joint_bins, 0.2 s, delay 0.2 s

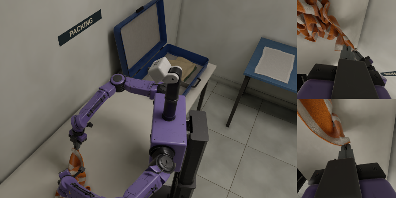R joints 89 18 81 82 -70 -84 26, 560 -2 179, 15 12 -98, 89 -46 8, 6. L joints 114 60 45 102 -26 -35 49, 555 197 211, 31 -67 -68, 52 -48 71, 2. Torso joints 830. Base. Camera 136 913 1535, 2 -71 -70, -100 -7 5

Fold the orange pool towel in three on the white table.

138 139 134 140 135 121 122 11 151 124 116 132 134 121 158 1 128 128 128 128
